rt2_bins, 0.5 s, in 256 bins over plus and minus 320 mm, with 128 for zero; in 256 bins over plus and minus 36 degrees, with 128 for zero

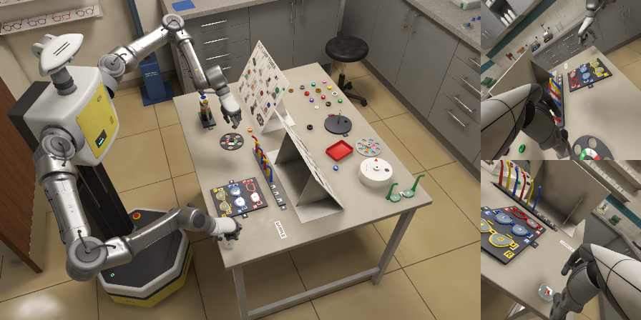R 643 -253 61, 0 0 -100, 89 45 0, 23, tips 15 23 122, 17 78 123, 6 47 80, -11 44 71. L 570 270 153, 0 -1 -100, -72 70 0, 15, tips 16 -29 122, 18 -72 123, 7 -47 80, -11 -44 71. Base. Camera 888 -948 1298, -16 65 -74, 98 16 -7

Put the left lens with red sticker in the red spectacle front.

0 128 128 123 129 128 131 200 128 128 128 128 128 128 128 128 128 128 128 128 128 128 128 128 128 128 219 128 128 128 128 128 128 128 128 128 128 128 128 128 128 128
